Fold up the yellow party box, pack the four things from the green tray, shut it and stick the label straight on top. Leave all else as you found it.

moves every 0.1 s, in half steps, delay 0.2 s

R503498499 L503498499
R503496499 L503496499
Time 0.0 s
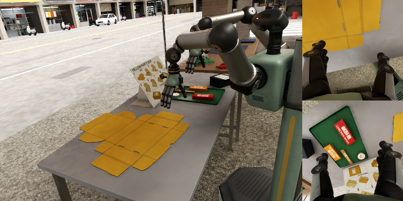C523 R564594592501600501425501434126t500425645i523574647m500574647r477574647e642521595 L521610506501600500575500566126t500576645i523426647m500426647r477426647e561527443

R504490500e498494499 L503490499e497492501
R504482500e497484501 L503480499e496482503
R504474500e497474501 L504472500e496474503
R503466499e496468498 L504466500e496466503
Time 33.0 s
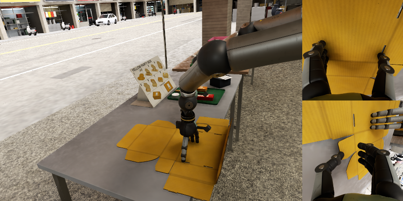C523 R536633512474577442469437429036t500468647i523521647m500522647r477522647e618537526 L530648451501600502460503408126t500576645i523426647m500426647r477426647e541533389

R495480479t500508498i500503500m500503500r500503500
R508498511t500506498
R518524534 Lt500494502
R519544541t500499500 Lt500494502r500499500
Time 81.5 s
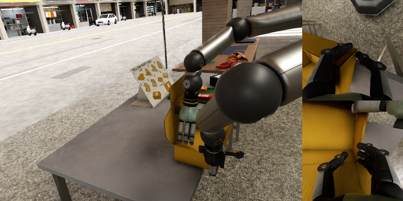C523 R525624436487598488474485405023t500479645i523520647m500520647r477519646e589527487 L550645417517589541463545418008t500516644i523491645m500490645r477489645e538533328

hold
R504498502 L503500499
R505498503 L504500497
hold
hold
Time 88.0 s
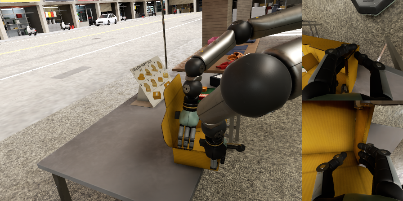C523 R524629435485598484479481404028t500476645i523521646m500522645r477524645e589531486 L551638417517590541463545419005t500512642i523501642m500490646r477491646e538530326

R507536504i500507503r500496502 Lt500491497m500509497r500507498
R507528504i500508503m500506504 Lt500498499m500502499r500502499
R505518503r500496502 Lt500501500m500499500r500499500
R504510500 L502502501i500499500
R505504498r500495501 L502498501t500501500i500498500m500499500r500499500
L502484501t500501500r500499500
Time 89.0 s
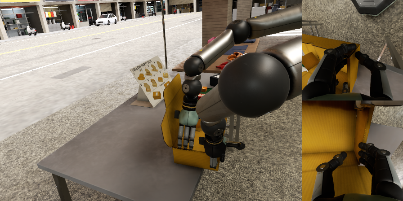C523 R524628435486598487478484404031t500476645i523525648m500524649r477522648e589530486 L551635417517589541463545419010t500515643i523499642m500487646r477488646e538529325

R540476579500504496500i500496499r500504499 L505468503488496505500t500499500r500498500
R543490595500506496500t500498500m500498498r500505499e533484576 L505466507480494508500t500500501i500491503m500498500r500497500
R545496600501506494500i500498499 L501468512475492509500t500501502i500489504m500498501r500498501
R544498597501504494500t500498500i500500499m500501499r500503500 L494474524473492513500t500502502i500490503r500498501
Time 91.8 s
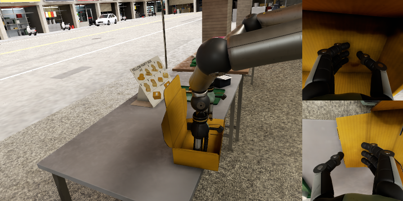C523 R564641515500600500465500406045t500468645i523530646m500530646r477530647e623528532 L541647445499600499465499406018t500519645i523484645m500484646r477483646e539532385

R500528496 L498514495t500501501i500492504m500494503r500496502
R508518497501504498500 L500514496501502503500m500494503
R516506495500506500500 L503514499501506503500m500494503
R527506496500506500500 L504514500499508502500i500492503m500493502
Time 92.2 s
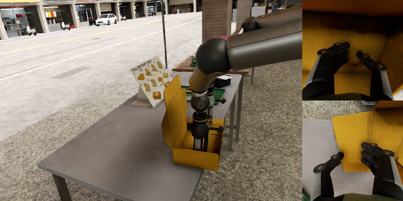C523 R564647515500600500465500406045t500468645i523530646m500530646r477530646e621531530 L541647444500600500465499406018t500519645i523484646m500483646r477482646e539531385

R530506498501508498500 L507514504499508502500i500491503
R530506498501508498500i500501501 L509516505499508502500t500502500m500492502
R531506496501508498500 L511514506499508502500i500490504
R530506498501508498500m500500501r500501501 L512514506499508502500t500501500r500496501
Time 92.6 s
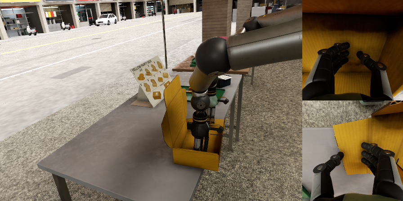C523 R568647514500600499460499408045t500468645i523530646m500530646r477530646e625531532 L541647445499600500460499408019t500520645i523484646m500483646r477482647e539531386

R530506498501508498500i500501501 L515514506500508500500i500489504m500491503
R526506498 L514514503500506500500t500499500i500487504
L512514502i500486504
Lt500498500i500486504r500496501
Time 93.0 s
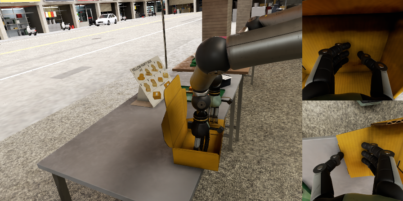C523 R573647514499600499455499411045t500468645i523530647m500531647r477531647e629531535 L542647446499600500456499410021t500521645i523486646m500483646r477482647e540531387

Li500485504m500491503
Ri500501500 Li500484505m500490503
R505508498509500496500 L509510500t500499499i500484504r500497501
R505508496517500493500r500499500 L510506503t500499499i500483504
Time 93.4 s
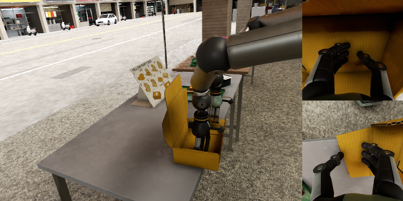C523 R574647513499600499454499411045t500468645i523530647m500530647r477531647e630531535 L542647446499600500455499411020t500520645i523485646m500483646r477481647e540531387

R511510497515502492500 L510504503500502500500i500483504
R518510496510504494500 L508506502500504500500m500492502r500501500
R526512498505504496500 L507506504499506502500r500502499
R529512497502504496500m500501500 L509506505499506502500i500488503m500494501r500503499
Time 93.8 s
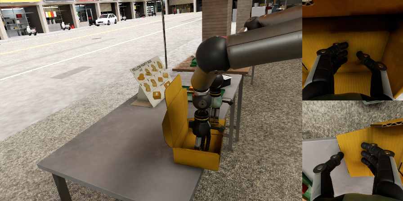C523 R574646513502600507453507412044t500468645i523529646m500530646r477530647e627532533 L543646447499600500454499411022t500519645i523480647m500480648r477479648e540531388

R531512496502506496500m500502500r500501500 L511506506502506501500m500495501
R530512495504506497500i500502501 L512506504502506501500i500489503m500496501
R530512495504504497500m500502501 L508506502499506502500m500498501
R528512494502504496500 L508506502499506502500i500490502m500499500
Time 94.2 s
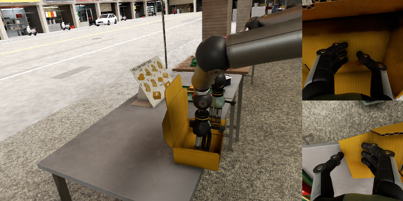C523 R577646512502600507449507414045t500468645i523530646m500530646r477530646e628532534 L543646448499600500450500413024t500519644i523480647m500478648r477482647e540530388

R528512494502506496500i500503502e498500499 L507506504499506502500i500491502m500499500
R528512494502506496500e498500499 L507506504499506502500i500492502m500501500
R522512496e499508497 Lm500501500
Rm500502501 Li500492503m500502500
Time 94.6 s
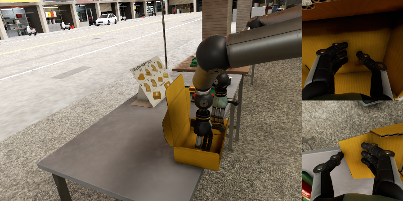C523 R581646511503600507445507417045t500468645i523530646m500530646r477530646e630531536 L544646448499600500446499416023t500519644i523480647m500478647r477482647e541530389

Ri500503502
Li500493503m500503500
L501506498500500500500
R506496501 L501512498i500493502m500503499
R501474503i500504502m500503501r500501500 L502520496i500493502
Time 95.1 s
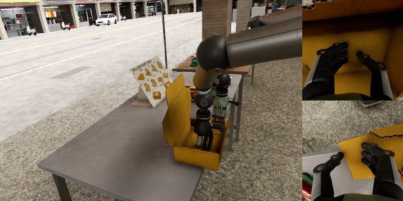C523 R582646511503600506445507417045t500468645i523530646m500530646r477531646e631531536 L545646448499600500445499416021t500519644i523481647m500480647r477482647e541530390

R472466510494492503500t500499500i500503501m500501500 L500522496
R442476521484486510500i500499499m500499500
R423494530477484510500t500497500i500500498m500501499r500502500 Lt500501501m500499501
R415502530474482511500t500499500i500498499m500499500r500501500 Lr500499501
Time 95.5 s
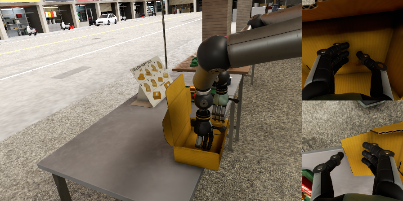C523 R580642512503600505447505416047t500468645i523534648m500533647r477531647e632529537 L545647449500600500445500417018t500519644i523483646m500483646r477483646e541531390

R413502520477484513500t500496500i500503499m500503500r500503500e465506480 Li500490504
R419504505483486511500t500499500i500500499m500501500r500501500 Lm500498501r500498501
R431502480490490506500t500496500i500504500m500504500r500504500
R452502455497496501500t500499500i500501500m500501500r500501500
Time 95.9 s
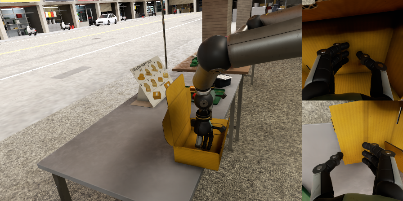C523 R563642518495599487458486410049t500466645i523533647m500532647r477532647e628530535 L545647449500600500445500417018t500519645i523483646m500483646r477483646e541531390

R481500436503500499500t500496500i500504500m500504500r500504500 Li500490505m500498502
R507500425505502498500t500499500i500501500m500501500r500501500 Lt500502501
R519500424t500496500i500504500m500504500r500504500 Li500490505m500497502r500498501
R517498423503500499500t500499500i500501500m500500499r500501500 L499520493500500504500
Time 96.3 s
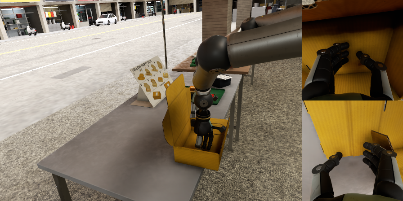C523 R552642510494598483462481409054t500464645i523535646m500535647r477535646e620532529 L545647449500600500445500417018t500519645i523483646m500483646r477483646e541531390

R505498426503500499500t500496500i500504500m500504500r500504500 Li500489504
R488500424503500499500t500499500i500501500m500501500r500502500e464504470
R466500440504500497500t500496500i500503500m500504500r500507500 Lt500502501i500488505
R445498467t500493500i500506500m500506500r500510500 Lm500496502
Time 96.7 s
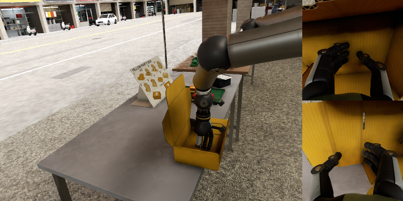C523 R555642494494599485461484409058t500461645i523538646m500537646r477536646e619533527 L545647449500600500445500417018t500519645i523483646m500484646r477482647e541531390

R453498487503500499500t500492500i500508500m500508500r500513500 Lm500495502
Rt500499500i500501500m500501500r500506500 Li500487504
R518500509t500498500i500501500m500501500r500505500 Lt500503500
R551498520503500499500t500498500i500501500m500501500r500504500 Lm500495501
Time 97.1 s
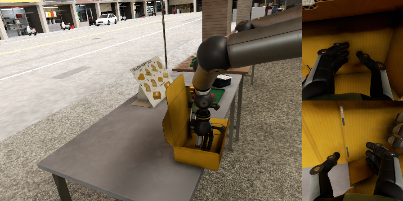C523 R547642485495599487461487409069t500456645i523543647m500543647r477545647e609534519 L545647449500600501444501417018t500519645i523483646m500483647r477482647e541531390

R554498544t500494500i500506500m500505500r500507499 L499522493
R537500569503500499500t500498500i500502500m500502500r500502500
R515500584504500497500t500496500i500504500m500504500
R500498586504500497500t500498500i500501500m500502500r500497500 Lt500501500
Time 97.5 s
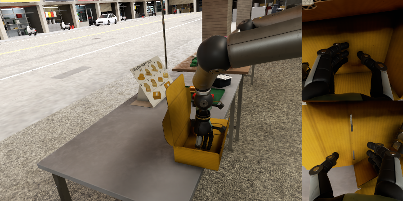C523 R554642490495599489461488409074t500454645i523545647m500545647r477550647e615533524 L545647449500600501444501417020t500521645i523482646m500483646r477481647e541531389

R521496576504500497500t500495500i500505500m500505500r500500501e525484522 Lm500495502r500500501
R561494565t500498500i500501500m500501500r500498500e553480541 Lt500500501i500487505
R588494557t500496500i500504500m500504500r500502500e579482552 Lt500499500i500494503m500498501r500501500
R596492554t500499500i500501500m500501500r500499500e586484551 Lt500495498i500500501m500501499r500503499
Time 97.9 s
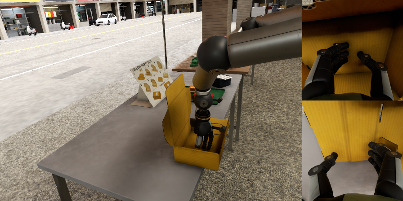C523 R558641508497600491461491408080t500450645i523548647m500548647r477550647e621530530 L545647449500600501444501417021t500521645i523482646m500483646r477481647e541531389

R599494540t500496500i500504500m500504500r500503500e583488543 Lt500493498i500503500m500503499r500504499
R601498523t500498500i500501500m500500499r500500499e589490537 Lt500494498
R602502499t500496500i500503500m500503500r500503500e580492528 Lt500494498i500502500m500502500r500503499
R601506476t500499500i500500499m500500499r500501500 Lt500496499r500502500
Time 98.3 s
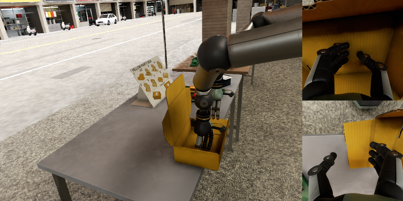C523 R578640519497600491461491408085t500448645i523551647m500551647r477551647e639527540 L545647449500600501444500417017t500519644i523484645m500484645r477483646e541531389

R595508457t500497500i500503500m500504500r500504500 Lt500499500i500500501m500499501r500501500
R588508444t500499500i500501500m500501500r500500501 Li500499502r500500501
R551502432505500498500t500497499i500504500m500504500r500503500 Lt500502501
R507496422509500496500t500498500i500499500m500500501r500499500 Li500498502m500498501r500499501
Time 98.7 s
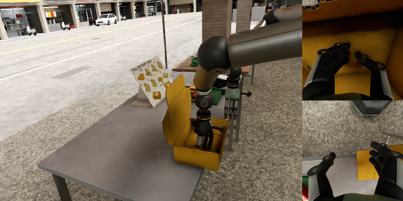C523 R600641515497600491461491408089t500445645i523553646m500552646r477553647e656526545 L546647450499600501444501417011t500515643i523486644m500486645r477485645e541531390

R463492449509500496500t500497500i500503500m500503500r500503500e423506483 Lt500503501
R436494494507500495500t500498500i500500501m500499500r500501500e426498482 Lm500497501
R422496516t500497500i500504500m500503500r500504500e433494481 Li500497502r500498501
R418498511503500499500t500498500i500501500m500501500r500501500e437498478 Li500498502r500499501
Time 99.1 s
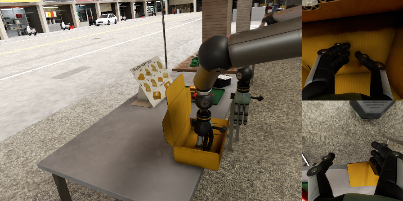C523 R604641502499600496461496408095t500443645i523555646m500555647r477554647e651528544 L545647450499600501445501417011t500515643i523486644m500486645r477485645e541531390

R416498497t500497500i500504500m500504500r500505500
R415498476503500499500i500501500m500501500r500502500 Lt500502501
R420498459t500497500i500503500m500504500r500506500 Li500499502m500498501r500500501
R425498450i500500499m500501500r500503499
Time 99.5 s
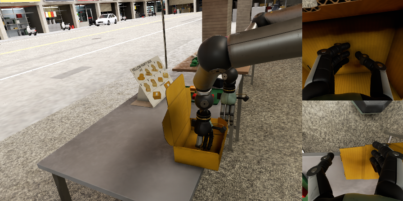C523 R586641504500600499461499408099t500441645i523557647m500557647r477557647e637528539 L545647450499600501444500417012t500515643i523485644m500485645r477484645e541531390

R437498443t500497500i500504500m500504500r500507499
R449498433i500501500m500501500r500503499
R480500431t500497500i500507500m500504500r500503500
R516500434t500494500i500510499m500506500r500504500e480504483
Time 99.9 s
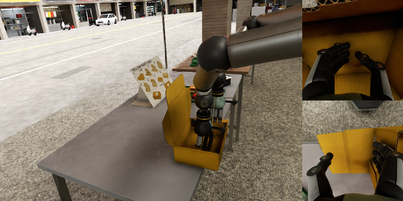C523 R570640495501600500461500408104t500438645i523558647m500559647r477561647e621530530 L545647450499600501444501417012t500515643i523485644m500485645r477484645e541531390

R526498455t500491500i500515499m500510500r500507501
R512498481t500495500i500508499m500502500r500501500
R495500509t500499500i500505499m500500499r500499500 Lr500499501
R484502526t500501500i500504498m500499500r500499500 Li500498502
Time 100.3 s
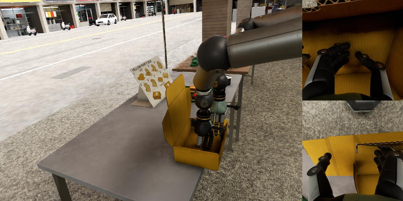C523 R570640482500600500461500408116t500432645i523567647m500566647r477567647e616532525 L545647450499600501444501417012t500515643i523485644m500485645r477484645e541531390

R484500548t500497500i500507499m500505500r500505500
R494500564t500493500i500508499m500508500r500507500
R520500565
R549500557i500500501
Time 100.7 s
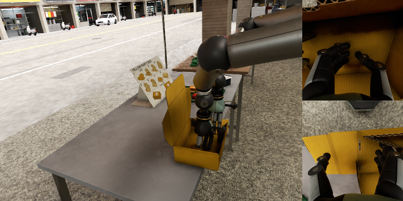C523 R568640488500600500461500408120t500430645i523574646m500568647r477569647e617531527 L545647450499600501444501417012t500515643i523485644m500485645r477484645e541531390

R561496556i500496501r500501500
R558492562i500495501e563484539
R553488572e562474537
R548484581e567474535
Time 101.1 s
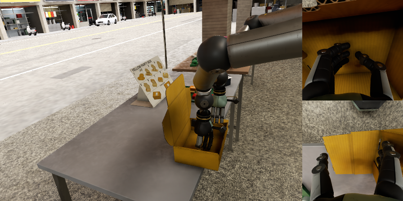C523 R577640501500600500461500408126t500424645i523578646m500574647r477574647e628529535 L545647450499600501444501417012t500515643i523485644m500485645r477484645e541531389

R552490581495504502500
R561504577488510505500
R572518574482514509500
R575526568478516511500
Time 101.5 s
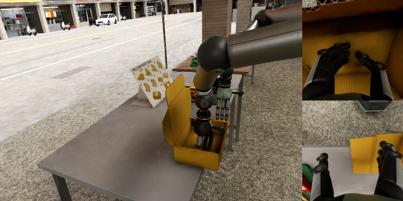C523 R588638517499600498460498408126t500424645i523574646m500574647r477574647e644525543 L545647450499600501444501417012t500515643i523485644m500485645r477484645e541531389

R570528561478516511500
R563526553481516510500
R541516535487510507500 Lt500503501
hold
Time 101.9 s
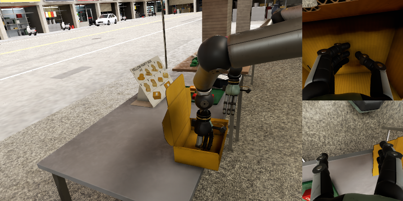C523 R604643532491598483451481415126t500424645i523574646m500574647r477574647e668526547 L545647450499600501444500417012t500515643i523485644m500485645r477484645e541531389

hold
R497498496
R499498497500502500500 Lt500502501
hold
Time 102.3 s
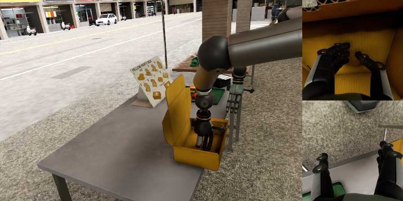C523 R609645536487597478448474418126t500424645i523574646m500574647r477574647e674526547 L545647450499600501444501417012t500515643i523485644m500485645r477484645e541531389

R500508496
R499528488e480510499
R497546480e472518497
R490548468e466524496
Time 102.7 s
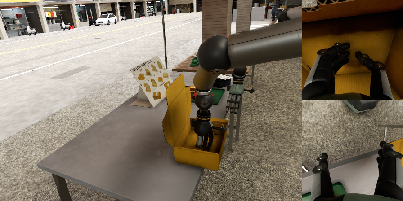C523 R609646536486597478447474419126t500424645i523574646m500574647r477574647e674526547 L545647450499600501444501417012t500515643i523485644m500485645r477484645e541531389

R487532460
R485494460
R484460467t500503500i500497500m500497500r500497500
R477442475499498502500t500504501i500497501m500498501r500499500
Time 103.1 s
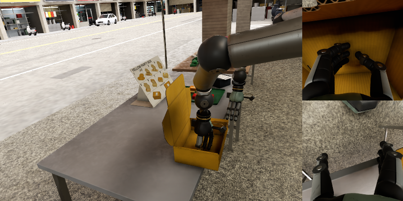C523 R607655530487597478447474419126t500424645i523574646m500574647r477574647e668530546 L545647450499600501444501417012t500515643i523485644m500485645r477484645e541531389

R470440475496494503500t500511503i500494502m500494502r500500501
R463442476494494503500t500523505i500488503m500489503r500497501
R460446473494492503500t500524505i500488503m500488503r500499500
R459452470496492503500t500532503i500484503m500484503r500495500 Lt500502501
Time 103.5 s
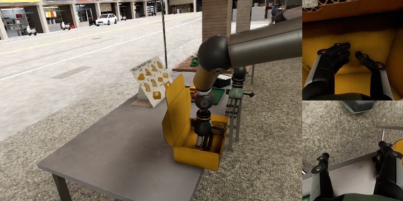C523 R604645525486596477449473418126t500428646i523571647m500572647r477560650e670527547 L545647449499600501445500417012t500516643i523485644m500486645r477485645e541531389

R460456468496492503500t500522500r500499499
R460460468495492502500t500520498i500489501m500489501r500500499
R461462466495492502500t500510497i500493499m500493499r500504498 Lt500502501
R465464464497490501500t500509496i500492498m500492498r500503498e471486499 Lm500497502
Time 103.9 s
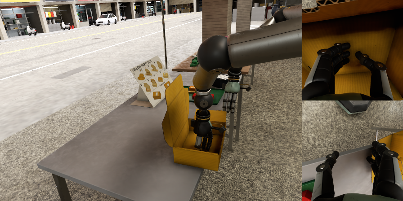C523 R596635520485595473454470417081t500457651i523555651m500556651r477544652e668524547 L544647449499600500445500416012t500516643i523486644m500486645r477486645e541531390

R466468462499490502500t500503496i500494497m500494497r500504497e470486498
R467468463499490502500t500490496i500493496m500492496r500501495
R468470461498492499500t500493497i500492497m500491497r500498495
R468472461500496500500t500491499i500497499m500497499r500502497
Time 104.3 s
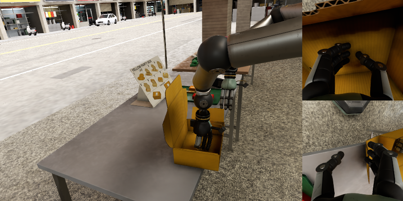C523 R590628513486594470460467415059t500469648i523545649m500546649r477539650e663522547 L544647449498600500445499416013t500517643i523487644m500486645r477486645e541531390

R470476457503498499500t500497499i500498500m500498500r500502499
R473478461t500495500i500503500m500503500r500505501
R473478461504500497500t500498500i500501500m500501500r500502502
R472482458505500498500t500495500i500504500m500505500r500505501
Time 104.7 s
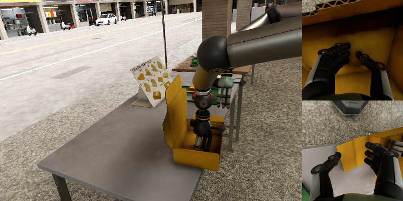C523 R583622505487595470463467413062t500460645i523540647m500540647r477538645e656521546 L544647449498600500445499416013t500517643i523487644m500486645r477486645e541531390

R470486457506500497500t500498500i500501500m500502500r500501501e448494487 Lt500502501
R468488457506500497500t500495500i500505500m500505500r500504500e441490483 Le503508506
R469490455508500497500t500498500i500502500m500501500r500502500
R473494457508500497500t500497500i500503500m500502500r500503500
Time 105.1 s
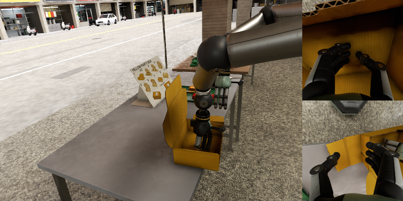C523 R577618497489596473463471412068t500457645i523542647m500543647r477542647e647520544 L544647449498600500445499416013t500517643i523487644m500487645r477486645e541531390

R478500459509500496500t500501500i500499500r500499500
R481504463509500496500t500504500i500498500m500498500r500497500
R484508465509500496500t500502500r500498500
R488510467508500497500t500501500i500499500m500500499
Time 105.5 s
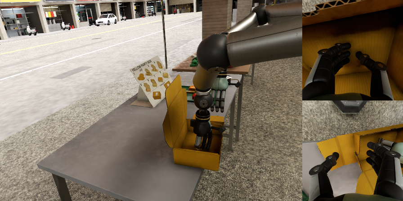C523 R572617489492597479462478410072t500455645i523544647m500544647r477544647e635519540 L544647449498600500445499416013t500517643i523487644m500487645r477486645e541530390

R490514468508500497500t500509499i500495500m500495500r500495500
R489518469509500496500t500502500i500498500m500498500r500498500
R490520472511500497500t500503500i500496500m500495500r500496500
R491520478512498495500t500510499i500494500m500494500r500494500
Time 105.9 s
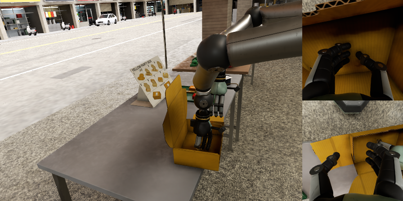C523 R569620482494599486461484409067t500458645i523542647m500543647r477542647e625520534 L544647449498600500445499416013t500517643i523487644m500487645r477486645e541530390

R494520481514500494500t500501500i500499500m500499500r500499500
R493522483514500494500i500499500m500499500r500499500
R495526484512500495500t500498500i500499500m500499500r500499500
R498538490m500498500e475518474
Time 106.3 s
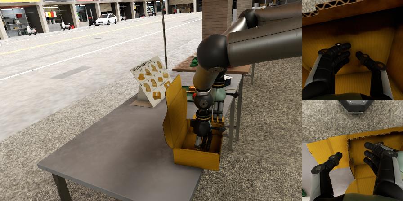C523 R567624478498600494461494408055t500465645i523537647m500537647r477537647e615522527 L544647449498600500445499416013t500517643i523487644m500487645r477486645e541530390

R500548496t500502500i500498500r500498500e485524481
R502542501t500501500i500499500m500499500r500499500
R501532503t500508499i500496499m500496499r500496499
R503526504t500502500i500498500m500498500r500498500
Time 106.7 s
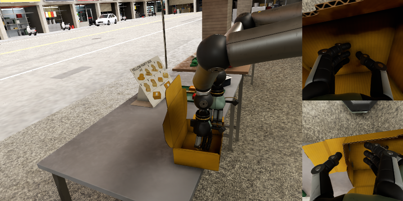C523 R566633476501600500461500408056t500463645i523537647m500536647r477536647e610526521 L544647449498600500445499416013t500517643i523487644m500487645r477486645e541530390

R504522502t500504500i500495500m500495500r500495500
R503518504502500501500t500503500i500495500m500495500r500495500
R501516503t500504500m500495500r500495500
R502514501503500499500t500504500i500495500m500495500r500495500
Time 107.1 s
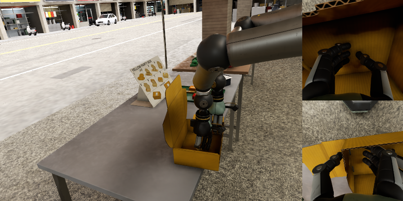C523 R566639476501600499461500408050t500467645i523534646m500534646r477533647e610530521 L544647449498600500445499416013t500517643i523487644m500487645r477486645e541530390

R502512501505500498500t500504500i500495500m500495500r500495500
R501510503508500497500t500504500m500495500r500495500
R501508503506500497500t500504500i500495500m500495500r500495500
R504506502504500497500t500504500i500495500m500495500r500495500
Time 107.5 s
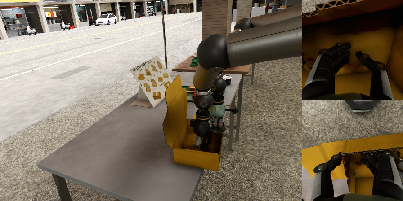C523 R567642477501600502461502408040t500471645i523528646m500528646r477527647e609532519 L544647449498600500445499416013t500517643i523487644m500487645r477486645e541530390

R504504505500500500500t500504500m500495500r500495500
R503500506488500505500t500504500i500495500m500495500r500495500
R504498509479500510500t500504500i500495500m500495500r500495500
R506498510474500511500t500504500m500495500r500495500
